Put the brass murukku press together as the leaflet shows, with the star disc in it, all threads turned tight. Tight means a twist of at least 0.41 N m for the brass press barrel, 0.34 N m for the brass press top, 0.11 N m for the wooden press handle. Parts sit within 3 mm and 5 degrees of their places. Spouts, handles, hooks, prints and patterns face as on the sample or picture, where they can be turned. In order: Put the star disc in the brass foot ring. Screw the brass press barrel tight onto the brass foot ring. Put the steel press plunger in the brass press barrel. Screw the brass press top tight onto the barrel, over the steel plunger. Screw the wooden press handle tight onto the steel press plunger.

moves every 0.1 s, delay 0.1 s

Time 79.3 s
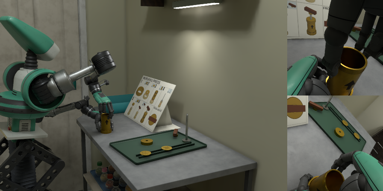C513 R447622667499600500575501433053t515512625i524580626m506580625r490540566l478539559e454541611 L447643669528569433408500461039t516491624i515418625m506455563r490457556l478458551e333633719

Rt500499500i500494500m500499500
Rt500503500i499498500m500498500
Rt500510499i499496499m500495499r500500498l500500499
R499500500500507500500t501518498i499493499m500492498r500500497l501500497
R499501500500518500500t501518497i499492499
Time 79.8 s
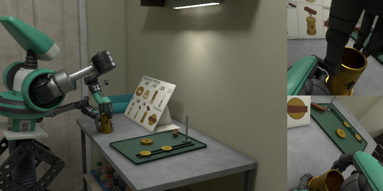C513 R447622667499600500575501434048t515514625i524576625m506577626r490540565l478539559e454541611 L447643668528569433408500461039t516491624i515418625m506455563r490457556l478458551e333633719

R499502500500529500500t501519497i499490499m500490498r500500497e498505512
R499502499500537500500r500500497l501500498
R499501499500542500500i499490498l501500498
R499502499500544500500r500500497l500500498
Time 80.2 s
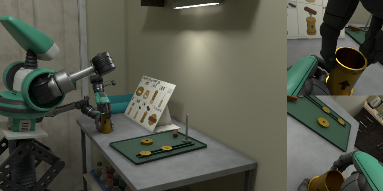C513 R447622667500600501538501408046t515515625i524576626m506576625r490540561l479539556e453543614 L447643669528569433408500462039t515491624i515418625m506455563r490457556l478458551e333633719

R499502499500545501500l500500498
R499502500500545501500e504508497
R499502500500535500500r500501497l500501498
R498502500500517500500
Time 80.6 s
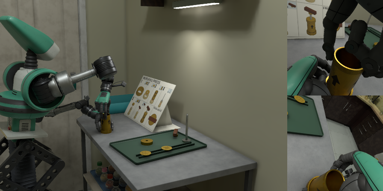C513 R447622667500600500476500403046t515515625i525576625m507576626r490540559l479539553e455548615 L447643669528569433408500462039t515491624i515418625m506455563r490457556l478458551e333633719

R498502500500505501500
hold
Rt501519497r499501499l500501499
R499501500500510500500
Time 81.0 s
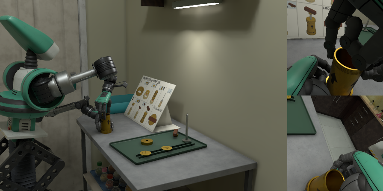C513 R446622667500600500467500406046t515515625i525575625m507576625r490541557l479540552e455548614 L447643668528569433408500462039t515491624i515418625m506455563r490457556l478458551e332633719

R499501501500528500500
R499502501500541500500r500502499
R499502501500546500500
R499502501500537500500t504518497i498491499m499490497
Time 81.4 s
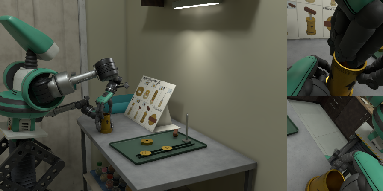C513 R446622667500600500431500428046t514515624i525575625m507576626r490542556l478541551e457550611 L447643668528569433408499462039t515491624i515418625m506455563r490457556l478458551e333632719

R499502501501518500500
R499502501501505500500
Rt506519497
hold
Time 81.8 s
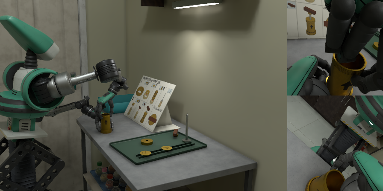C513 R446622667500600500416500446046t513515624i525575625m507576625r490543556l478541551e459550605 L447643668527569432407499462039t514490624i516418625m506455563r490457556l478458551e333632719

R499503501500501500500t507529494i498487498m499485496r500500501
R499505501500502500500t508539489i497481496m499481494
R499506501500509500500t508540488i497481495m499480493e502500496
R499507501500519500500t508541487i497480495m499480493r500500499e503501489
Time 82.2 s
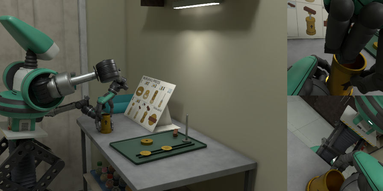C513 R446622667500600500414500448045t514515624i525574625m507576625r490543556l478541551e459550605 L447643668527569432407499462039t514490624i516418625m506455563r490457556l478458551e333632719

R499507501501525500500e502500483 Lt505476497
R500507501501528500500
R500506502500523501500
R500506502500512501500t513540487
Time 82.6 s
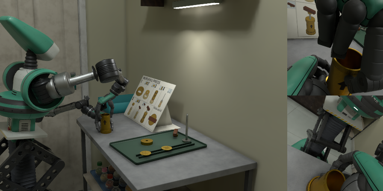C513 R446622667500600500402500480044t510516624i526573625m507576625r490543556l478541551e460549599 L446643668527569432407499462039t513490624i516418626m506455563r490457556l478458551e333633719

Lt507476497
Rt517540487i495481495m498478493
hold
R500506502500500500500 L501500502t504488500i500512499
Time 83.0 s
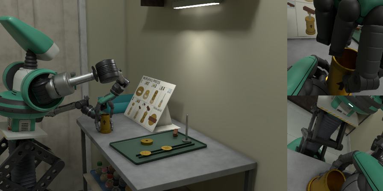C513 R446622667500600500401500484044t510516624i526574625m507576625r490543556l478541551e460550597 L446643668527569432407499463039t513490624i516418626m506455563r490457556l478458551e333633719

R500506502500496500500t517540487 L500500503t499500500i499500500
R501505502500494500500t509521496i497490498m499489497 L500500504t500501500i500499500
R501503502500495500500t498500500i501500500m501500500 Lt500501500i500498500
R501502500500497500500t495500499i501500500m501502500 L500501500t501501500i501498500
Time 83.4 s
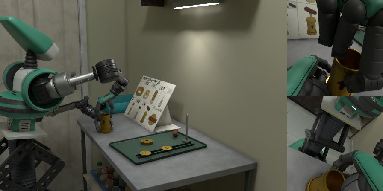C513 R445622667500600500403500477045t516515624i525575625m506576625r490543556l478541551e460550599 L446643669527569432408499462042t512493624i516416626m506455563r490457556l478458551e332632719

R501501500500498500500t494499499i501500500m501502500 L499502499t500502500i500497500
R501497500500497500500t496499500i500501500m500502500 Lt502499500i499505500m500501511r501503511l501503509
R500492500501495500500t498498500i500502500m500502500 Li499505500
R502484500501489500500t505516499i497493499m499494499r500498509l501498508 Li499504500r500502509
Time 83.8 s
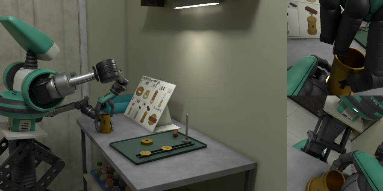C513 R446622667499600500404499473050t510513624i526577625m507579625r490543556l478541551e460550600 L446644669528569433408500461042t514494624i515416626m506457568r490459561l478460555e332633719

R505475498500483500500t506531494i496484497m499486497r500498507l501498506 Lt501494501i500503500r500500502l500500502
R516474494500477499500t507540488i496478495m499480494r500499503l500500502 Lt501485500i501512499m500500498r500500498l500500498
R533481488500471499500t505532489i498481496m499482495r500500497l500500498 Lt501476498i502521497m500500497r500500497l501500497
R545490484499468500500t503519493i499487497m499487497r500500497l501501498 Lt501476497i502522497m500500497r500500497
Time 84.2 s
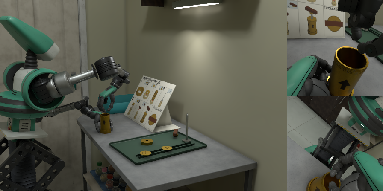C513 R451612665500600501415501447002t517545617i522560622m506564621r490541561l479540556e458547602 L446644669528569433408500461039t515492625i515417626m506456573r490460565l478461558e332633719

R550494482499468500500t498476509i501511504m500508505r500500503l500500502e498499507 Lt501475496i502523496m500500497r500500497l501499497
R552495482499468500500r500499504l500499503 Lm500500497r500500497
R552494481499468499500l500499502 Li502524496m500500497r500500497l500500498
R551496481499468499500r500500502l500500502 Lt502476497m500500497r500500497l500500498
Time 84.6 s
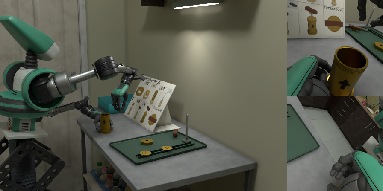C513 R472609658499600501448500414022t516530623i523567625m506567625r490540563l478539557e458547605 L446644669528569433408499461038t514491624i515418625m506456569r490460561l479460555e332632719

R552495481500467499500r500500502l500500502e499495496
R552495481500467499500e499493494 Lm500500497r500499497l500499498
R552494481500467499500r500500502
R552494481500468499500l501500501
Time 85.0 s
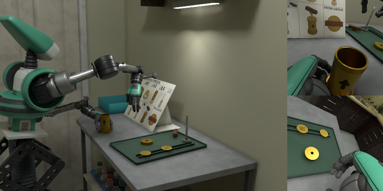C513 R494607651499600501493501400029t515525624i523569625m506569625r490540565l478539559e458546603 L446644669528569433408499461038t514491624i515418625m506456565r490459558l479460553e332632719

R552495480500468499500 Lt501476497m500499498r499499499l500499499
R553495481500467498500
R553495481500467498500
R552494481500467499500 Lr500499499l500499499
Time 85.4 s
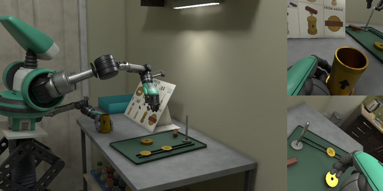C513 R516605643499600501540501408029t515525624i523569625m506569625r490540566l479539560e458545597 L446644669528569433408499461039t514491624i515418625m506455563r490458557l478459552e331632719

R552494481500467499500e503507478
R552495481500467499500e504510480
R553496480500468499500
R550494482501470498500
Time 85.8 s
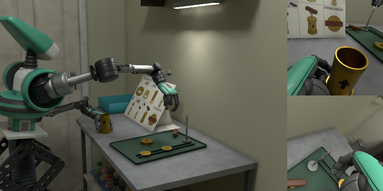C513 R538602635498600500577502437029t515525624i523569625m506569625r490540566l479539560e460548590 L446644669528569433408499461039t514491624i515418625m506455563r490458556l478458551e331632719

R543496484501473498500
R534496488500479498500
R523498492500486499500
R513499496501492499500
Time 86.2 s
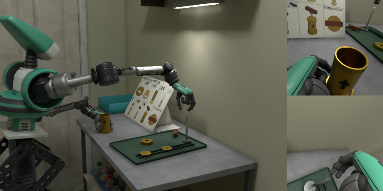C513 R554600629499600500594501467029t515525624i523569625m506569625r490540566l479539560e461552588 L446644669528569433408499461039t514491624i515418625m506455563r490458556l478458551e331632719

hold
R501500499500499499500
hold
hold
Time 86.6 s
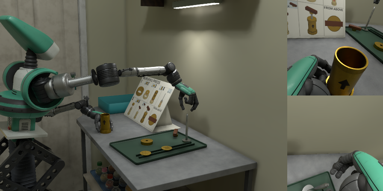C513 R556600629499600500596501472029t515525624i523569625m506569625r490540566l479539560e461553588 L446644669528569433408499461039t514491624i515418625m506455563r490458556l478458551e331632719

R500503500
R500507500
R500514499
R500520499
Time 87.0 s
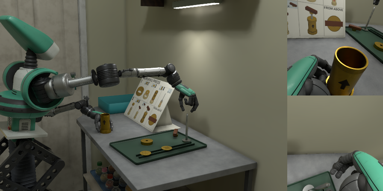C513 R556602629500600500596500472029t515525624i523569625m506569625r490540566l479539560e461553588 L446644669528569433408499461039t514491624i515418625m506455563r490458556l478458551e331632719

R500522499
R499519500t500502500i500497500m500498500
R499515500t500504500i500495500m500496500
R500509500m500495500
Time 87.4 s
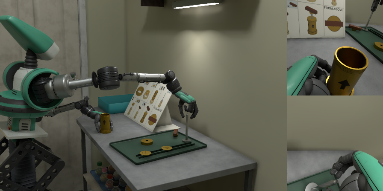C513 R556611628499600500596501472027t515526624i523568625m506568625r490540566l479539560e462556587 L446644669528569433408499461039t514491624i515418625m506455563r490458556l478458551e331632719

R500504500t500504500i500495500m500495500
Rt500504500i500495500m500495500
Ri500495500m500495500
R500500500t499503500i500495500m500495500
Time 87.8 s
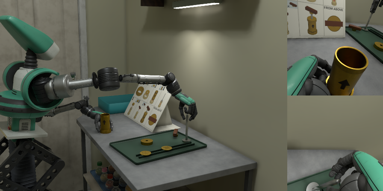C513 R556613628500600500596501472016t516530624i523561626m506562625r490540566l479539560e462557587 L446644669528569433408499461039t514491624i515418625m506455563r490458556l478458551e331632719

Rt499503500i500495500m500495500
Rt500504500i500495500m500495500
Rt500504500i500494500m500495500
Rt500504500i500494500m500495500
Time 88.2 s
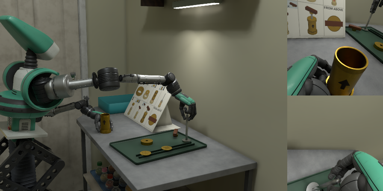C513 R556613628499600500596501472007t515534624i523556626m506556625r490540566l479539560e462557587 L446644669528569433408499461039t514491624i515418625m506455563r490458556l478458551e331632719

R500499500t500501500i500498500m500499500
R500495500t501505498i500498498m500498498r500500499l500500499
R500489500500499499500t501510496i499497497m500496497r500500497l500500497
R499477500500497499500t501511496i499497498
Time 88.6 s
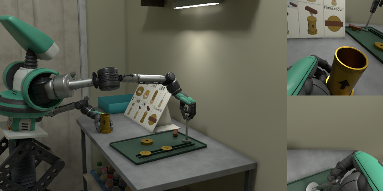C513 R556612628500600500596500472004t515535624i524552625m506555625r490540566l479539559e462557587 L446644669528569433408499461039t514491624i515418625m506455563r490458556l478458551e331632719

R497467501500496500500r500500497
R489461503500495500500t500510497i499496499m500494497r500500497l501501498
R479464507500494500500t500511497i499495498l501501498
R466475512500493500500i499494498m500493497r500500497l501501498
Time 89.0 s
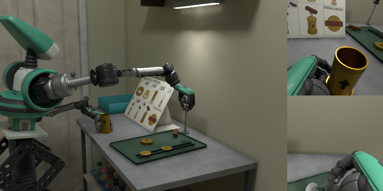C513 R554599629500600500598500478002t516537624i524553625m506555625r491540562l479540556e461552584 L446644669528569433408499461039t514491624i515418625m506455563r490458556l478458551e331632719

R456487516500494500500t500512496r500500497l500500498
R451493518500494501500l500500498e491489475
R450494518500494501500i498496498m499493496r499501497l500500498
R449495518500494501500
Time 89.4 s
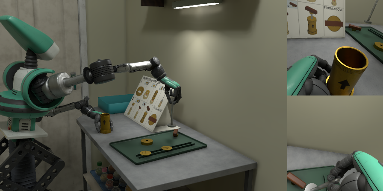C513 R535593636501600500599499487002t516537624i524552625m507555625r491540559l479540553e457547572 L446644669528569433408499461039t514491624i515418625m506455563r490458556l478458551e331632719

R450494518500494501500l500501498
R450494518500494501500 Lt500476497r500499500
R450494519500494501500t500511496i499495498r500501499l500501499
R450495519500494501500e495492496
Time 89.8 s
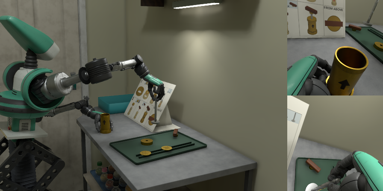C513 R514591643501600500600499496002t516537624i523553625m506555625r490541557l479541551e454545565 L446644669528569433408499461039t514491624i515418625m506455563r490457556l478458551e331632719

R450495518500494501500
R450495518500494501500r500501499
R450494518500494501500
R450494519500493501500
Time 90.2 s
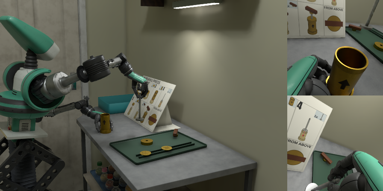C513 R492589651501600500600499505002t516537624i523553625m506555625r490542556l478542551e453542564 L446644669528569433408499461039t514491624i515418625m506455563r490457556l478458551e332633719

R450494519500493501500
R450495519500494501500e497485513
R450495518500494501500
R451494518500494501500
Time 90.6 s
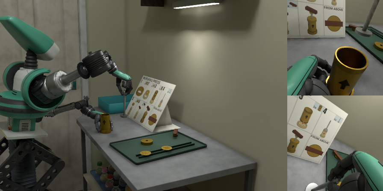C513 R471587658501600500599499514002t516537624i523553625m506555625r490542556l478542551e452538568 L446644669528569433408499461039t514491624i515418625m506455563r490457556l478458551e332633719

R452494518500494501500
R457495516500495501500
R464496513500496501500
R475497509500497500500
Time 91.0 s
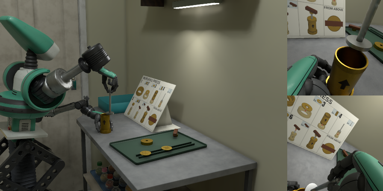C513 R452586665500600500597500522002t516537624i523553625m506555625r490542556l478542551e451532576 L446644669528569433408499461039t514491624i515418625m506455563r490457556l478458551e332633719

R485497505500498500500
R493498502e497495503
hold
hold
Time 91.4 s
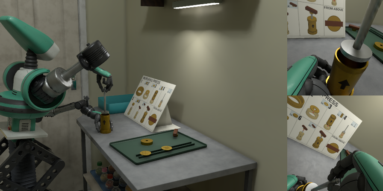C513 R446585667501600500597499524002t516537624i523553625m506555625r490542556l478542551e449529580 L446644669528568433408499461039t514491624i515418625m506455563r490457556l478458551e332633719

Rt499511496i499496499r500501500
hold
R501502501
R501505501
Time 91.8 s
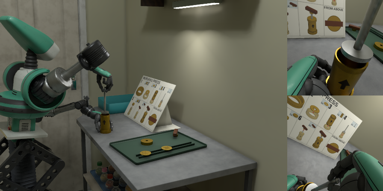C513 R446585667500600500597500524002t515537624i523553625m506555625r490543556l478542551e449528580 L446644669528569433408499461039t514491624i515418625m506455563r490457556l478458551e332633719

R501507501
R500507501
R499510500
R498514499
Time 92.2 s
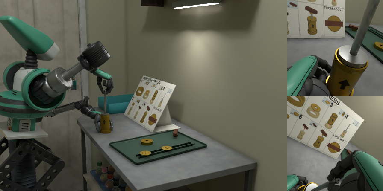C513 R447588668500600500597500524002t515537624i523553625m506555625r490543556l478542551e450529581 L446644669528569433408499461039t514491624i515418625m506455563r490457556l478458551e332633719

R498521499
R498528500
R498533500
R499532500e505507509
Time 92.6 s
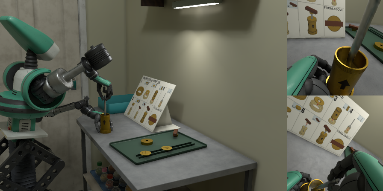C513 R446599667500600500597500525002t515537624i523553625m506555625r490543556l478542551e452532583 L446644669528569433408499461039t514491624i515418625m506455563r490457556l478458551e332633719

R499526500e504505508
R499518500e503504506
R499512500
R500507500
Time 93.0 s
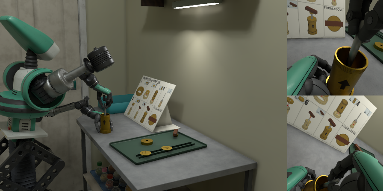C513 R445609667500600500597500524002t515537624i523553625m506555625r490543556l478542551e454535586 L446644669528568433408499461039t514491624i515418625m506455563r490457556l478458551e332632719

R500503500
hold
hold
R500500499500498500500t499506498i500498499m500496498
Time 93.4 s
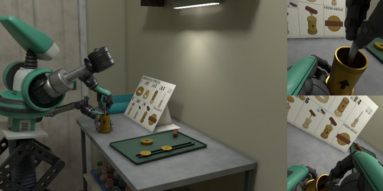C513 R445611668500600500597500524002t515537624i523553625m506555625r490543556l478542551e454535587 L446644669528569433408499461039t514491624i515418625m506455563r490457556l478458551e332633719

R500499499500496500500t500501500i500501500m500499500
R500499500500496500500t500499500m500501500
R500498500500497500500
R500494500i500501500m500501500
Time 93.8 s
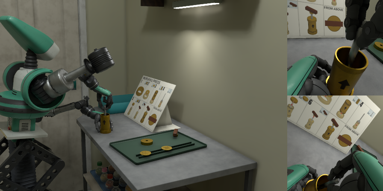C513 R445611667500600500596500529005t515535624i524554625m506556625r490543556l478542551e455536586 L446644669528569433408499461039t514491624i515418625m506455563r490457556l478458551e332633719

R500487500t500499500i500502500m500502500
R501476499t500492500i500511500m500509500r500499502l500499501
R504470497t500484500i500516500m500514500r500500504l500498504
R515480488t500482500i500519500m500517500r500498506l500499503
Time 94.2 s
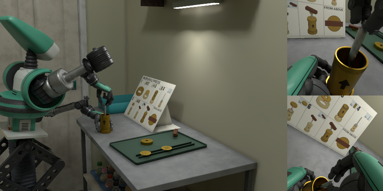C513 R446603667500600500595500530014t515531624i524560625m506561625r490543557l478541552e454535583 L446644669528568433408499461039t514491624i515418625m506455563r490457556l478458551e332633719

R527496478499501500500t500482500i500519500m500518500r500499503l501499505
R535511471t500483500i500518500m500518500r500497504l501499504e500518462 L500500499
R539520468t500483500i500517500m500517500r500498503l501499504e499525458 Lt499476496
R540523468500501500500t500490500r500499503l500500502e497528458
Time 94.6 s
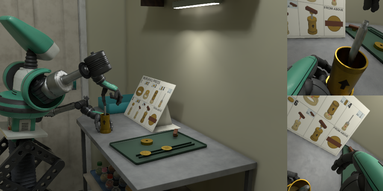C513 R458603658500600499596500529059t515509624i524583625m506584625r490540563l479539557e453538570 L446644669528569433408499461039t514491624i515418625m506455563r490457556l478458551e332633719

R540523468r500500502l500500502e496535460
R540522468e493537462
R541522467r500500501e490537466
R540523467e487533470
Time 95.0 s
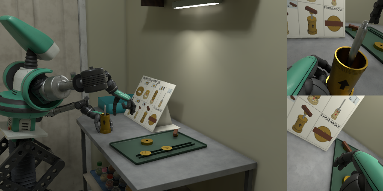C513 R475613644500600500596500528075t515502624i524592625m506592625r490540565l479539560e451553553 L446644669528568433408499461039t513491624i515418625m506455563r490457556l478458551e332632719

R540523467500501499500e486525475
R540523468e488520480
R540521469e487516484
R536520471500501500500e489512488
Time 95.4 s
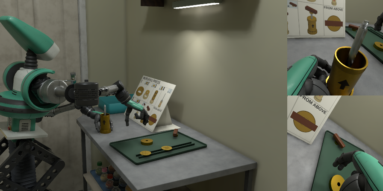C513 R493623631500600500596500528075t515502624i524592625m506592625r490540566l479539560e445564542 L446644669528569433408499461039t513491624i515418625m506455563r490457556l478458551e332633719

R530517475e492509493
R521511483
R513507490
R506503496
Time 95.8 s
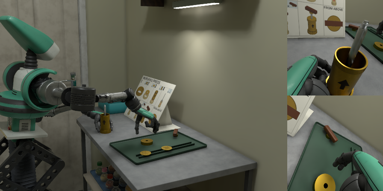C513 R504629621499600500596501527075t515502624i524592625m506592625r490540566l479539560e442568539 L446644669528569433408499461039t513491624i515418625m506455563r490457556l478458551e332633719

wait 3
R500499500
R500500500
R500505500
R499511500
